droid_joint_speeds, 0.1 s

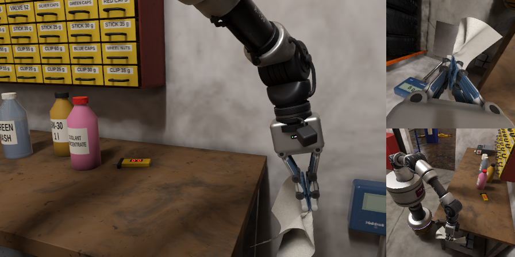R joints 29 66 55 -16 53 -20, 587 -372 80, 0 -25 -97, 0 97 -25, 2. Torso joints 153. Camera 35 -339 345, 91 34 -24, 35 -94 0

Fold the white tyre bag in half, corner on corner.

[-0.18, -0.02, 0.37, -0.11, -0.29, 0.33, 1.00, 0.000]
